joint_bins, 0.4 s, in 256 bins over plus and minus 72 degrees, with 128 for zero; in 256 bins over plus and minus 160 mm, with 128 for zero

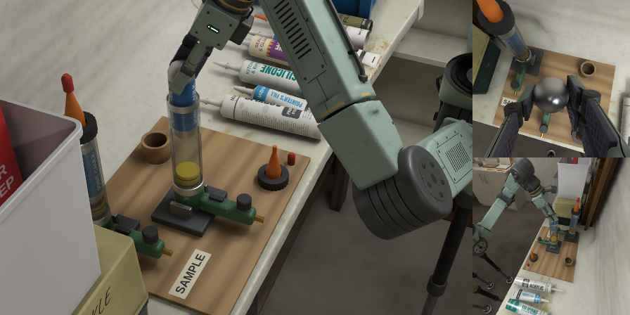R joints -55 107 47 104 -99 -105 139, 700 -17 305, 46 -12 -88, -26 -96 -1, 39. Torso joints 619. Base. Camera 700 813 877, -7 -74 -67, -100 9 0

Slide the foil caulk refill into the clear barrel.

123 130 133 132 125 135 128 80 127 128 128 128
